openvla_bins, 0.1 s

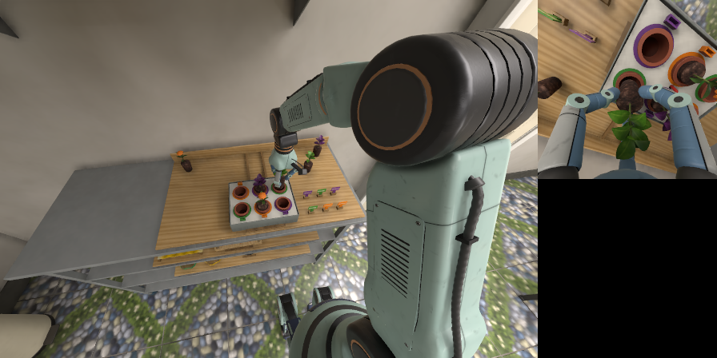R 47 -4 683, 0 62 79, -99 13 -10, 34, tips 0 -21 147, 23 13 146, -24 14 146. Base. Camera 668, 0 -61 -79

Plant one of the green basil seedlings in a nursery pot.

128 133 134 128 128 128 34 128 128 128 128 128 128 128 128 128 128 128 128
